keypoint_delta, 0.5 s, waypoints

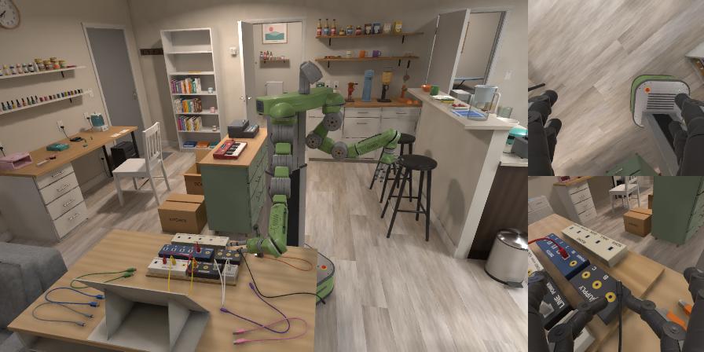R -123 868 1100, -58 46 67, 80 16 58, 126, tips 18 -83 143, 18 82 143, -18 18 146, -18 -18 147. L 720 785 1616, 0 100 0, -79 0 -61, 126, tips 18 74 147, 18 -74 147, -18 -74 147, -18 74 147. Base. Camera 1775, -2 43 90, 100 4 0

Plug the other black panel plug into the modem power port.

R480542528499501489492503496t500500500i500500500m500500500r500500500 L500500500 B500500500
